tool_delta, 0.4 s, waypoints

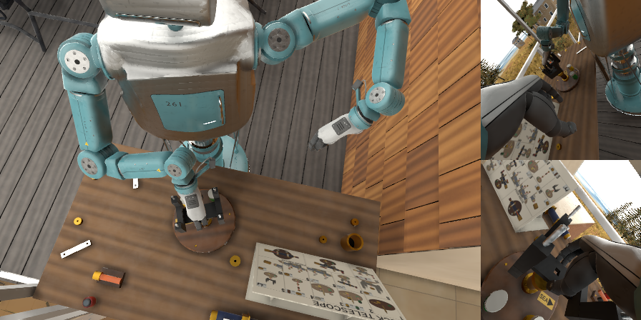R -105 956 169, 0 100 0, 22 0 -97, 42, tips 15 17 124, 23 74 125, 6 74 126. L 264 815 352, 0 100 0, 90 0 44, 33, tips 15 -14 124, 15 -80 125, 6 -44 74. Base. Camera 1122, 2 94 34, 100 -2 0

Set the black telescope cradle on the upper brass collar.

R500500508500500500486t502526494i499487497m500486496 L501500500500500500499t500500500i500500500m500500500 B500500500
